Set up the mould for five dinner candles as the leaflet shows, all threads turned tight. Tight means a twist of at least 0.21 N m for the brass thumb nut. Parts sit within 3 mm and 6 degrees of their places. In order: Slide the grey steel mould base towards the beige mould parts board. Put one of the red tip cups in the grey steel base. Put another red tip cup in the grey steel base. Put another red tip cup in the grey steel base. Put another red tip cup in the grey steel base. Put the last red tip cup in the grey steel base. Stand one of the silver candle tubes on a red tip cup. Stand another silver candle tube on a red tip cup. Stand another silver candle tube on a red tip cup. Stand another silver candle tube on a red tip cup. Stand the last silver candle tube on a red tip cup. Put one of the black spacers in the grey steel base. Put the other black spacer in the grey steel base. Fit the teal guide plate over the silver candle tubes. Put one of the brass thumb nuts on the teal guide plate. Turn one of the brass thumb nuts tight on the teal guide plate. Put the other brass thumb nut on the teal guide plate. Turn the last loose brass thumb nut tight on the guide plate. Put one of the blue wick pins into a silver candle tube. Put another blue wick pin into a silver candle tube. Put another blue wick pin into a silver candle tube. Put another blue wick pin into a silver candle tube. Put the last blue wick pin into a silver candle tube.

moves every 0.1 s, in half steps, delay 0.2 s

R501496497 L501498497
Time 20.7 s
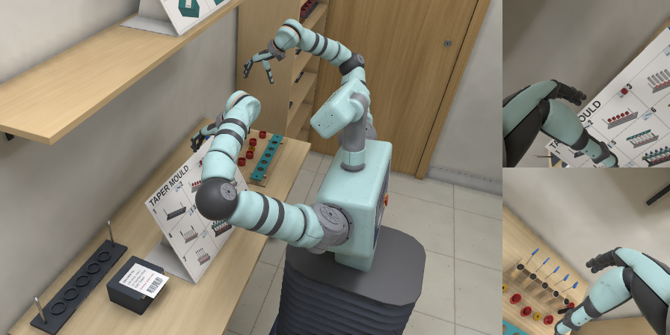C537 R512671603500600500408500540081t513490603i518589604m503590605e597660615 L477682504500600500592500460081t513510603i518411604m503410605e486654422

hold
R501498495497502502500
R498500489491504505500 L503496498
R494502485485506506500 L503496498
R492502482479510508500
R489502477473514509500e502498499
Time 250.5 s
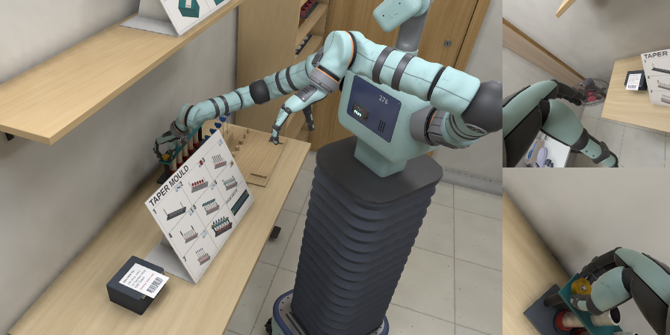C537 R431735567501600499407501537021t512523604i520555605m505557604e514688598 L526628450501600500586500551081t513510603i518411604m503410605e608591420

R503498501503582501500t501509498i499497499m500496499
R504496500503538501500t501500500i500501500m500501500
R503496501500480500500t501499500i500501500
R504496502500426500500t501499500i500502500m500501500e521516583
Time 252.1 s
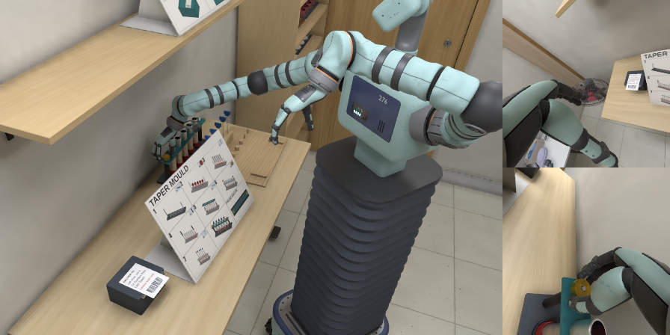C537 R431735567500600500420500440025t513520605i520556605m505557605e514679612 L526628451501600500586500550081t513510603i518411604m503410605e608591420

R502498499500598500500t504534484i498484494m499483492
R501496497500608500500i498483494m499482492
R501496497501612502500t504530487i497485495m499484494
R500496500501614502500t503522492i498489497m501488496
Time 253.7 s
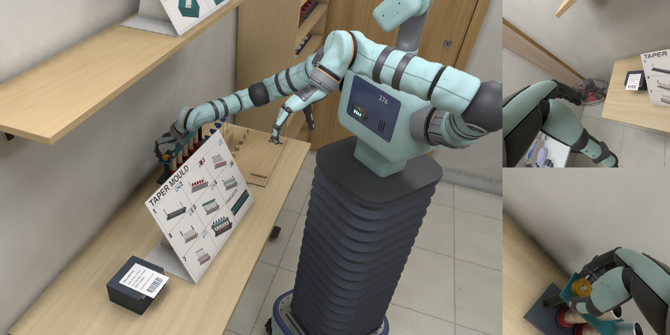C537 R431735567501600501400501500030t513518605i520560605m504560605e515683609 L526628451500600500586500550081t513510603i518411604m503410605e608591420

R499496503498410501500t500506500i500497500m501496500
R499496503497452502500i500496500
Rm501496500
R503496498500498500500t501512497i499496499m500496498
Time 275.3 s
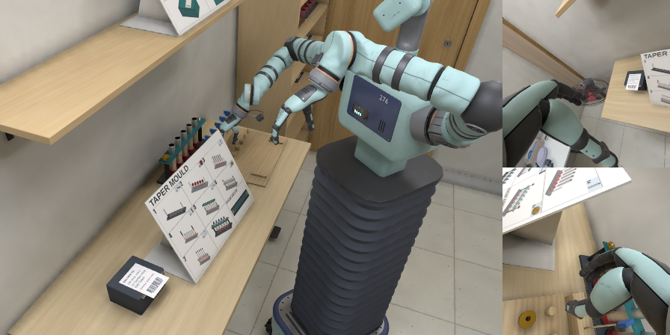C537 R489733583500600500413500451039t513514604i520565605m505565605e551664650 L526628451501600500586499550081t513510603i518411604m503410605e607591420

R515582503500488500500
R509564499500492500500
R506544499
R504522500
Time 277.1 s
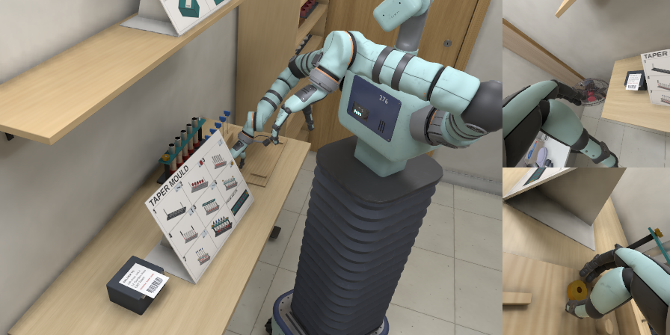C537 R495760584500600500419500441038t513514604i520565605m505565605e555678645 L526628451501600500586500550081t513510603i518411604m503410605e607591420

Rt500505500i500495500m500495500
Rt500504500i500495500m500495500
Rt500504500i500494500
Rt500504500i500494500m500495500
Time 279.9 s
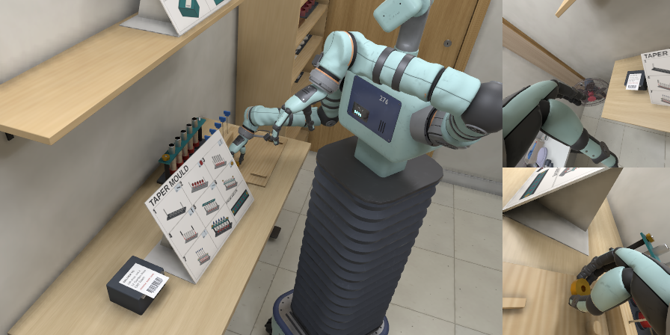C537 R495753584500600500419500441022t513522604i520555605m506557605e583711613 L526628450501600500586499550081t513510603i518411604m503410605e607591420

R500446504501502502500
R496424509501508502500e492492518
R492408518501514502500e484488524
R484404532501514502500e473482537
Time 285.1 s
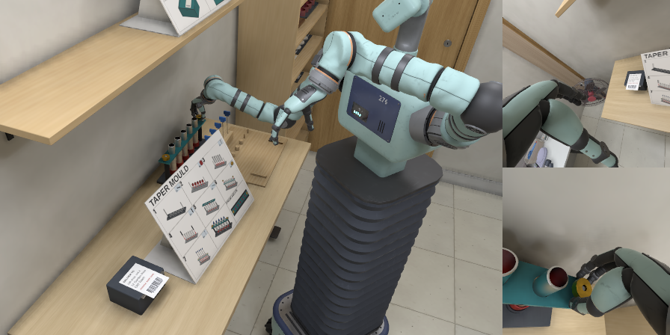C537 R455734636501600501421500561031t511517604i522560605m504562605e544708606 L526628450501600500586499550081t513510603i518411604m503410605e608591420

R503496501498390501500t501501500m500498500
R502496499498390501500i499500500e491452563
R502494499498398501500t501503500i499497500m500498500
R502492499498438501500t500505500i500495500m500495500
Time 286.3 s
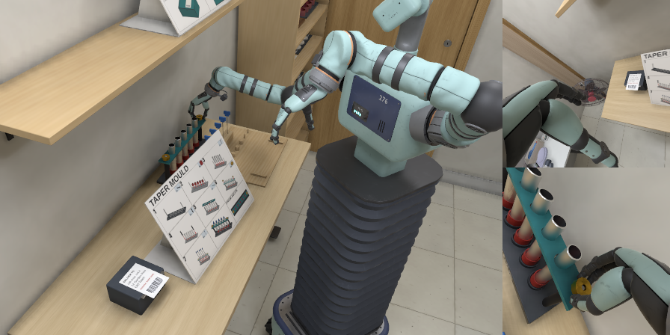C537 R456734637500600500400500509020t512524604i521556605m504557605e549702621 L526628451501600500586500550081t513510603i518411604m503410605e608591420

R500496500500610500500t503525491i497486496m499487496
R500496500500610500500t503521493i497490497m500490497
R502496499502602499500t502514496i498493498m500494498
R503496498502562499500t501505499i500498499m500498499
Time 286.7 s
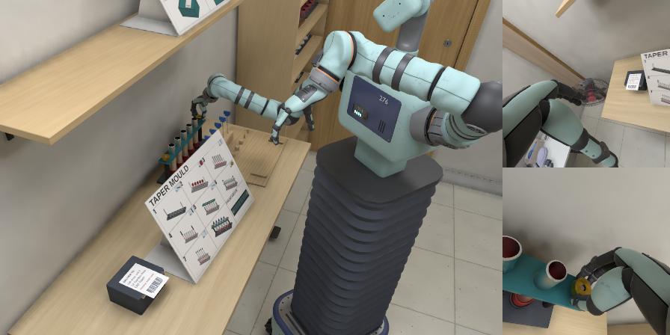C537 R455734637499600499440500580020t512523604i520555605m505556605e540708601 L526628450501600500586499550081t513510603i518411604m503410605e607591420

R503496498502514499500t500500499i501500500m500500499
R504496500502458499500t500499500i501501500m500500499
R504496500502412499500t501499500i500501500m500501500e560506578
R504496500500394500500t500498500i500502500m500502500
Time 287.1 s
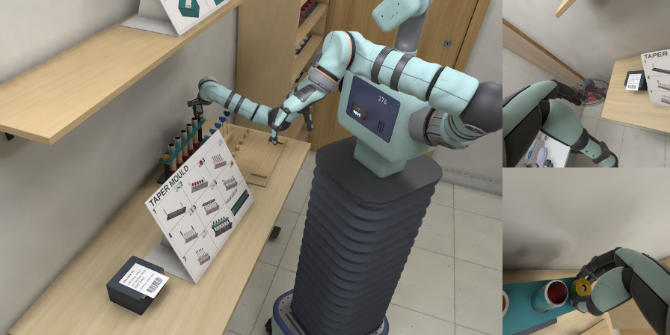C537 R455734637500600500451500587024t512521604i521556605m505558605e537707597 L525628451501600500586499550081t513510603i518411604m503410605e608591420

R504496500500390500500t500497500i500504500m500504500
R502496499500390500500
R502498499497390499500t500497500i500502500m500502500
R503496501497390499500t500499500m500499500e490452562
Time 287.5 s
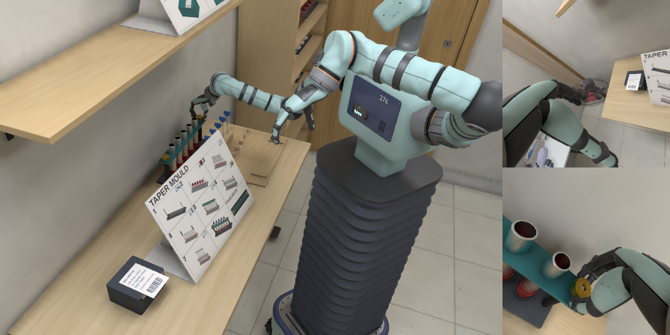C537 R456734637500600501403500524030t512518604i521560605m505561605e549703618 L526628451500600500586500550081t513510603i518411604m503410605e608591420

R503494501498398501500t501504500i499497500m501498500
R502492499499436503500t501505500i499495500m501496500
Rt501505500i499495500m500496500
R503494501498496501500t500499500m500496500
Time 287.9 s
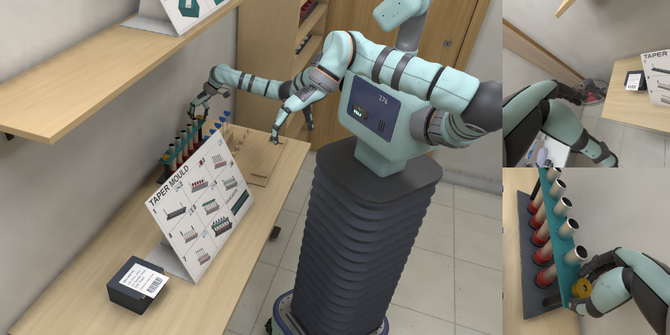C537 R455734637500600501410500456027t512519604i521558605m505560605e545695628 L525628451501600500586499550081t513510603i518411604m503410605e608591420

Rt501507498i499497499m500498499
Rt502523493i498490497m500491497
Rt504535484i497483493m499485493
R502496499500508500500t504537482i497481493m499483492
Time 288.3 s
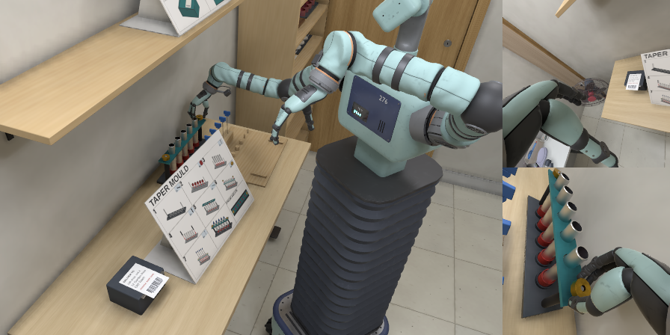C537 R456734637499600500411500455022t513521604i520556605m505557605e544694628 L526628450501600500586499550081t513510603i518411604m503410605e608591420

R502496499499550498500t504536483i498480493e523522489
R502496499499594498500t504534484i498481493m500485493
R501496497500612500500t503530487i498484494m500486495e520546451
R501496497501614502500t504525491i497488496m500489496
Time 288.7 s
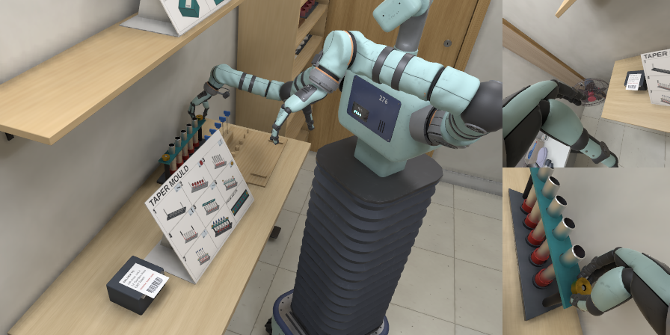C537 R456734637501600500400501490020t512523604i522555605m505556604e549699626 L526628451501600500586500550081t513510603i518411604m503410605e608591420

R502496499501614502500t504518494i497491497m500492497
R502496499501614502500t504513496i498493498m500494498
R502496499500614500500t503509498i498495499m500496499
R502496499502606499500t501506498i499496499m500498499
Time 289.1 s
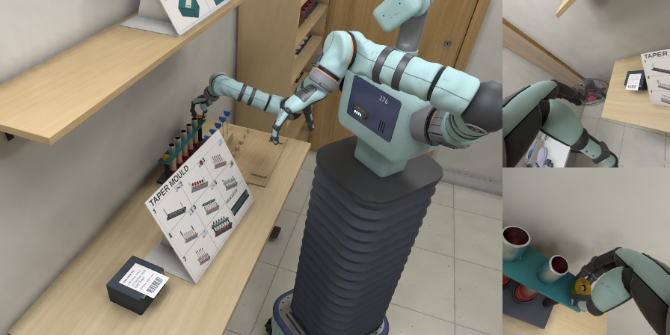C537 R455734637499600499437500578021t512522604i521555605m505557605e544707608 L526628450501600500586499550081t513510603i518411604m503410605e607591420

R503496498502566499500t500503500i500499500m500499500
R503496498502514499500t500501500i500501500m500501500
R504496500502454499500t500499500i500501500
R504496500502408499500t500499500i500502500m500501500e563510576
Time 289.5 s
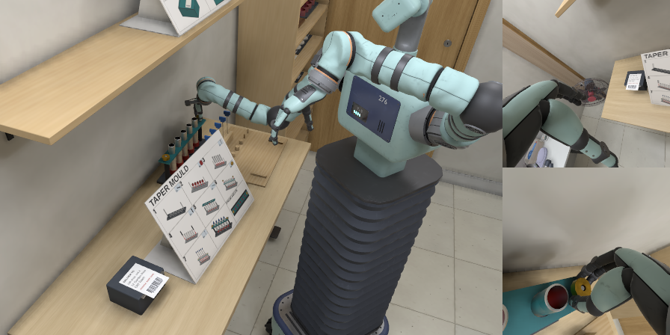C537 R455734637499600500470500595024t512521604i521556605m505558605e534706595 L525628450501600500586499550081t513510603i518411604m503410605e608591420

R504496500500390500500t500498500i500502500m500502500
R504496500500386500500t500497500i500503500m500503500
R503498498499384498500
R502498499497384499500
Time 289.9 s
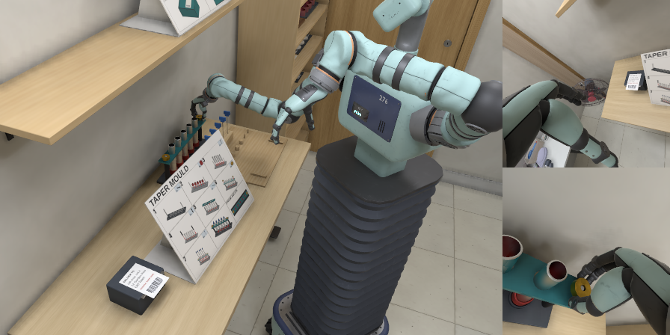C537 R456734637500600501412500548028t512519604i521559605m505560605e547705614 L526628451500600500586500550081t513510603i518411604m503410605e608591420

R502496499498386501500m500499500e491450563
R502494499498394501500t501504500i499496500m500498500
R503492501497434502500t501506500i499495500m500495500
R503492501498476501500
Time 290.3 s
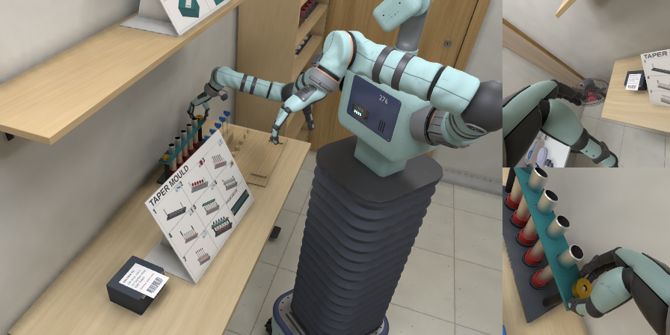C537 R456734637501600501406501465030t512518604i521560606m505560605e546695628 L526628451501600500586500550081t513510603i518411604m503410605e607591420

Rt500501500i500499500m500501500
R503496498500508500500t501515496i499493498m500495498
R502496499500550500500t503528489i498486495m500488495e523524489
R502496499500592500500t503531487i498484494m499485494
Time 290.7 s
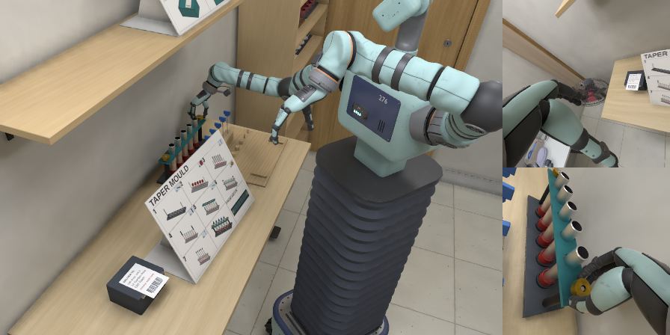C537 R456734637501600500409501458024t513521604i520556606m505559605e545694629 L526628450501600500586499550081t513510603i518411604m503410605e608591420

R502496499499608503500e522546455
R502496499499612503500t504531487i498483494m499485494
R502496499501614502500t504528489i498484495m500486495
R500496500502614499500t503524491i497486496m501488496
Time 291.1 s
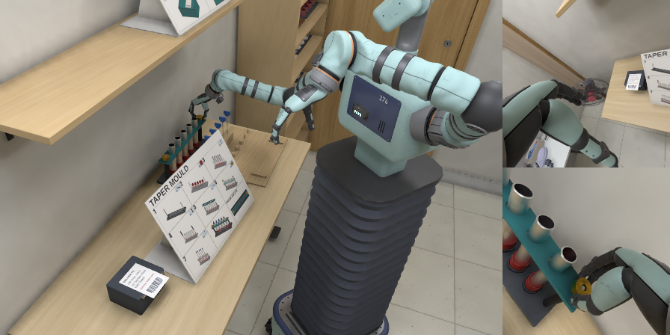C537 R456734637500600499410500544020t512524604i521555605m504557604e549703619 L526628450501600500586500551081t513510603i518411604m503410605e608591420

R500496500500614500500t503520493i497489497m501491497
R503496501500606500500t502514496i498493498m500494498
R503496498502566499500t501505499i500497499m499498499
R503496498502514499500t500501500i501500500m499500500
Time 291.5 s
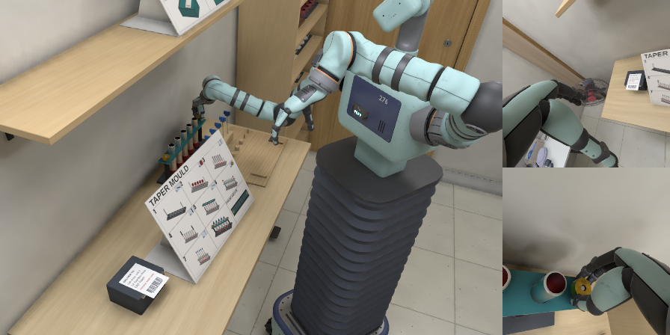C537 R455734637499600499463501593021t512522604i521555605m505556605e536706598 L525628450501600500586499550081t513510603i518411604m503410605e607591420

R504496500502454499500t500499500i501501500m500501500
R504496500502408499500t500499500i500502500m500501500e565508580
R504496500500390500500t500498500i500502500m500502500
R504496500499384498500t500497500i500504500m500503500
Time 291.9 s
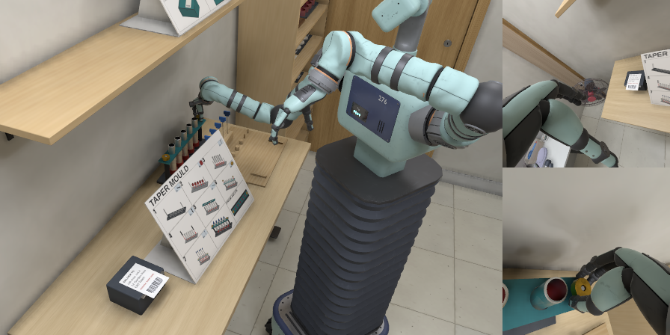C537 R455734637500600500440499580025t512520605i522557606m504558605e541707605 L526628450501600500586499550081t513510603i518411604m503410605e608591420

R502498499499384498500
R502498499497384499500
R502496499498386501500i499501500m501500500e491450561
R503494501498394501500t500504500i498495500m501497500
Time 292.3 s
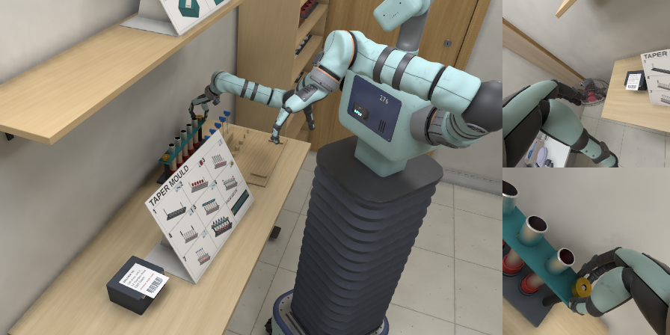C537 R456734637501600501400501505031t512518605i522561606m504561605e550699625 L526628451501600500586500550081t513510603i518411604m503410605e607591420

R502492499497434502500t500506500m501495500
R502492499497476502500
Rt501504499i499497499m500499499
Rt502516495i499492497m500494497
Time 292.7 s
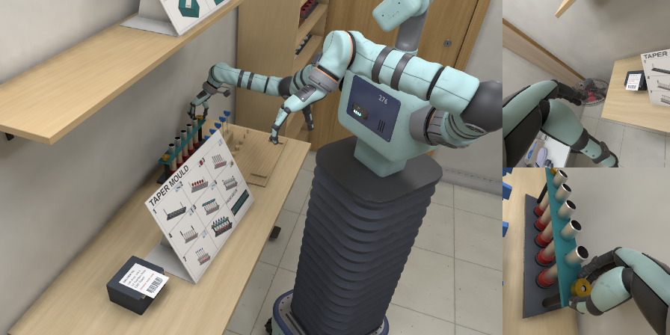C537 R456734637500600500410500456024t512520605i520557606m505558605e545693630 L525628451501600500586499550081t513510603i518411604m503410605e608591420

Rt503527490i498487496m499488495
Rt502525491m499489496
R502494499501508502500t502522493i498489497
R502494499503548501500t502521493e524522490
R502494499502590499500t502522492
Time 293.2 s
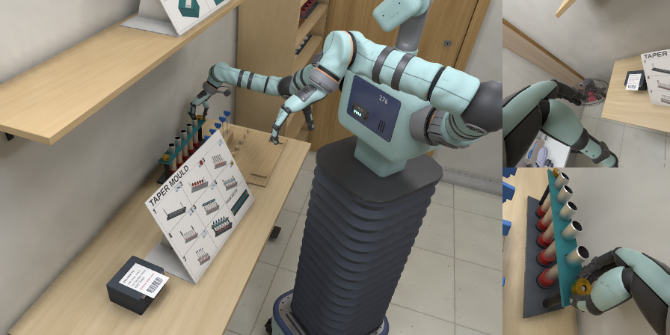C537 R456734637500600500410500456021t513522604i520555605m505557604e546693630 L526628451501600500586500550081t513510603i518411604m503410605e608591420

R502494499500608500500m500491497e520544458
R502494499499614503500
R500494500501616502500t502519494i499490497m501492497
R501494502501614502500t501518494i499491497
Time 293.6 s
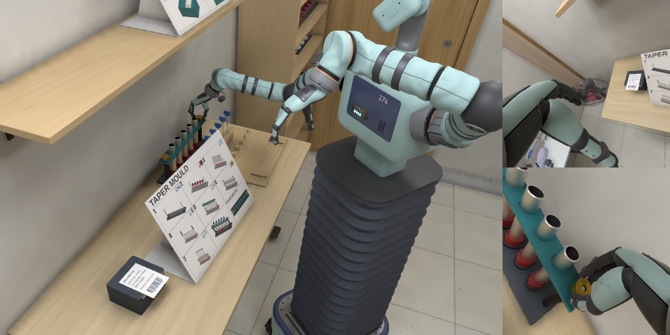C537 R455734637501600500402501522021t512523604i520555605m504557605e549702621 L526628450501600500586499551081t513510603i518411604m503410605e608591420

R503494501500614500500t501517495m500493498
R503494501502606499500t501512497i499494499m500495499
R503494498502566499500t501504499i499498499m500498499
R504494500502514499500t501500500i500501500m500501500
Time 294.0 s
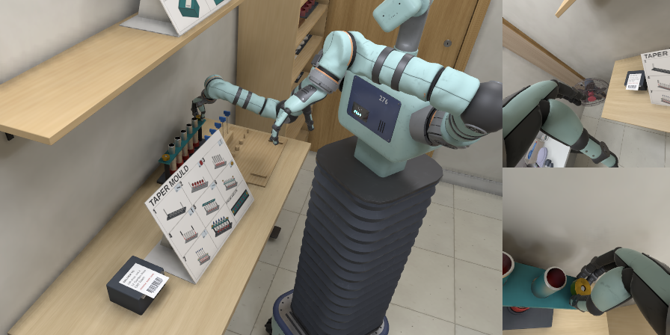C537 R455734637499600500463500593022t511522604i520555605m505557605e536706600 L525628450501600500586499550081t513510603i518411604m503410605e607591420

R505496501501454497500t501499500i500502500
R504494500502408499500t501499500i500502500m500502500
R506496499500390500500t500499500i500503500m500503500e571490602
R504498500499384498500t500498500i500503500
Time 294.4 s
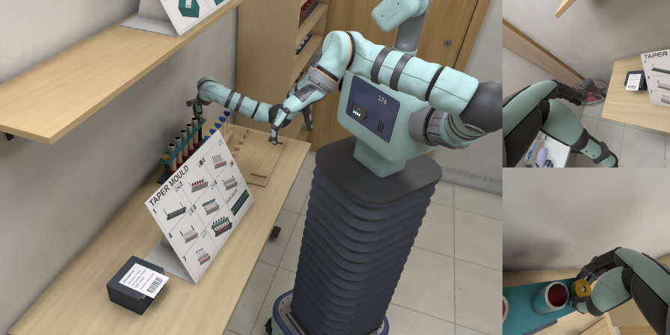C537 R455734637500600500449500586025t512520605i520557605m505558605e541707606 L525628450501600500586499550081t513510603i518411604m503410605e608591420

R503500498499384498500m500501500
R502500499497384499500t500498500i500502500e518452578
R503496501497386499500
R502494499498394501500t500504500i499497500m500498500
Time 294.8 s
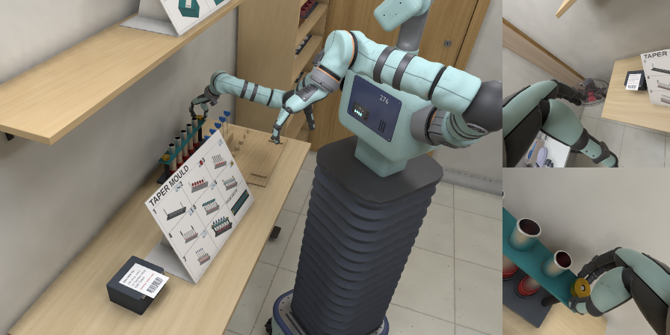C537 R456734637501600501401501516030t512518605i521560605m505561605e550698626 L526628451500600500586500550081t513510603i518411604m503410605e607591420

R502492499497432502500t500506500i499495500m500495500
R503492501497476502500i500495500
Rt500504499i500499500m500499500
R503496498500508500500t501515496i499494498m500495498
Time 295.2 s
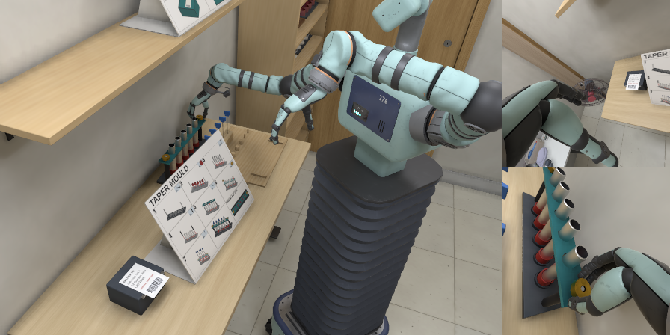C537 R455734637500600500410500455025t513520605i520557605m505558605e546691632 L525628451501600500586499550081t513510603i518411604m503410605e608591420

R503498498500550500500t502526490i498489496m500490495e523524489
R502498499500592500500t503528489i498487496m499488495
R502496499500610500500t504529488i498486495m499486494e521544460
R502496499501612502500t504530487i498485495
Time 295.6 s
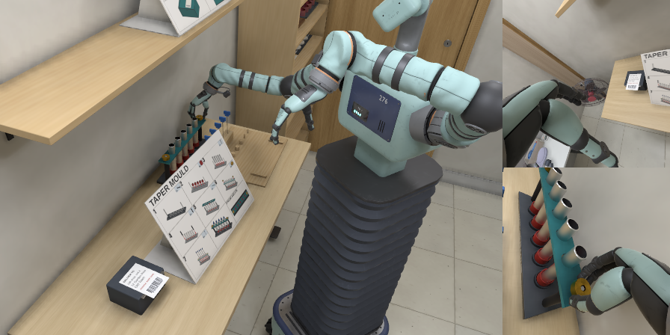C537 R456734637501600500402501480021t512523604i520556605m505557604e550696629 L526628451501600500586500550081t513510603i518411604m503410605e608591420

R500496500501614502500t504528489i498485495m500486495
R500496500500614500500t504526490i498486496m500488496
R500496500500614500500t503524491i498488496m500489496
R503496501502606499500t502517495i499492498m501493498
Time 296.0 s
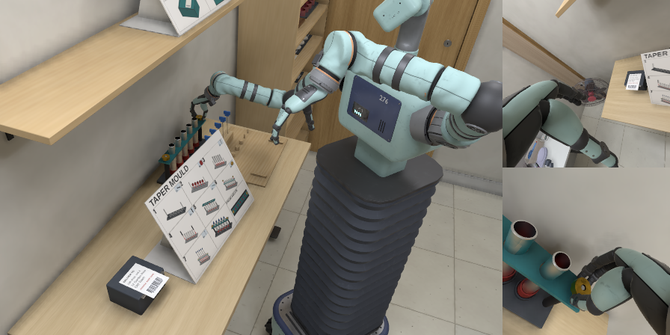C537 R455734637500600499421500562020t512523604i520556605m504556604e545705613 L526628450501600500586500551081t513510603i518411604m503410605e607591420

R503496498502566499500t501506498i500497499m500498499
R502496499502514499500t500499500i500501500m500501500
R503496501502456499500i500501500
R505496501502408499500t501499500i500502500m500501500
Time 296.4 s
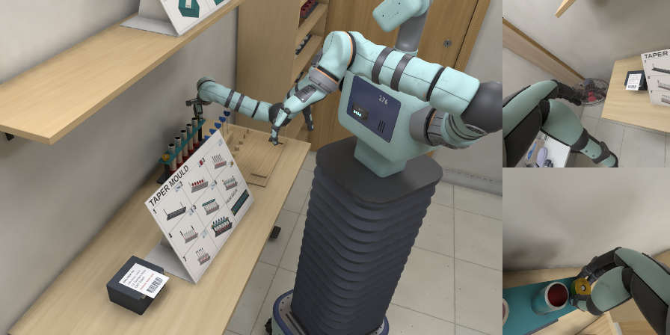C537 R455734637499600500471500596022t512522604i520556605m505558605e535705600 L525628450501600500586499550081t513510603i518411604m503410605e608591420

R504496500502388499500t500499500i500503500m500502500e572488604
R504496500500384500500t499498500i500503500m500503500
R503498498497384499500m500502500
R503498498497386499500i499500500m500500499
